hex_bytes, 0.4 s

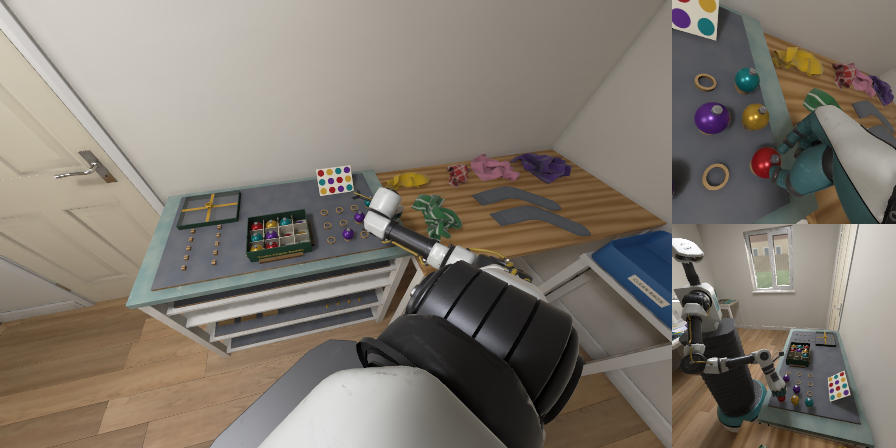R 175 638 566, 0 100 0, 47 0 88, 8, tips 15 31 124, 15 63 126, 6 43 74, -10 40 66, -21 39 59. Base. Head -42 49. Camera 717, 0 75 66, 100 0 0

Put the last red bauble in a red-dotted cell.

815824871800800800FFE7FE83F7FE807799800800800800800800800800800800800800800800800
